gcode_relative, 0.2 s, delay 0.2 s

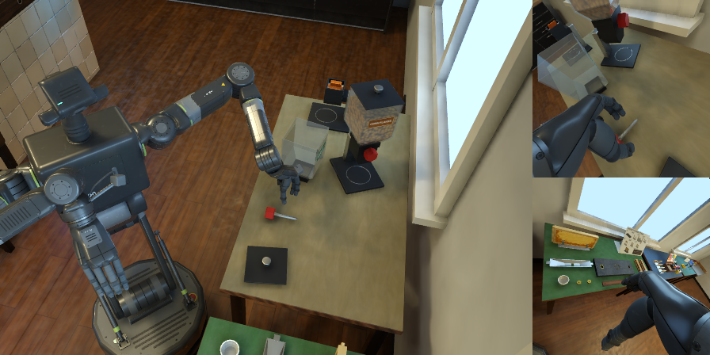R 427 -69 1298, 0 0 -100, 100 0 0, 96, tips 15 -12 123, 21 106 124, 4 106 125, -13 107 122, -28 104 102. L 282 554 988, 32 -13 -94, 38 -89 25, 52, tips 15 -13 124, 24 -80 125, 7 -81 125, -10 -40 66, -21 -39 59. Base. Camera 1032 -71 2193, -54 38 -75, 55 83 2

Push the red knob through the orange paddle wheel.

T1 G91 G1 X-0.4 Y-0.2 Z0.1
T2 G91 G1 X-25.9 Y-2.8 Z-27.1 A-5.8 B1.2 C4.4 S52.3
